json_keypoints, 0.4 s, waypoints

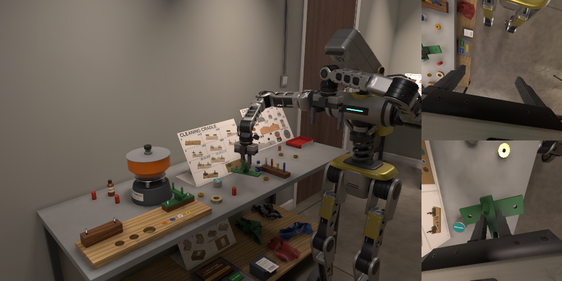R 361 -409 118, 0 0 -100, -32 95 0, 21. L 276 -38 392, 0 0 -100, 0 100 0, 110. Base. Camera 1512 675 773, -62 -72 -31, -76 65 -3
{"right": {"points": [361.7, -408.7, 237.8, 368.0, -428.1, 117.8, 354.9, -388.9, 117.9]}, "left": {"points": [276.3, -37.3, 512.3, 276.1, 27.4, 392.1, 276.4, -102.6, 392.4]}, "base": [0.0, 0.0, 0.000]}

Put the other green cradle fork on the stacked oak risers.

{"right": {"points": [419.2, -344.0, 313.0, 426.2, -351.2, 193.0, 411.3, -337.2, 193.0]}, "left": {"points": [276.4, -37.2, 512.2, 276.2, 27.5, 392.1, 276.5, -102.5, 392.4]}, "base": [0.2, 0.0, 0.000]}
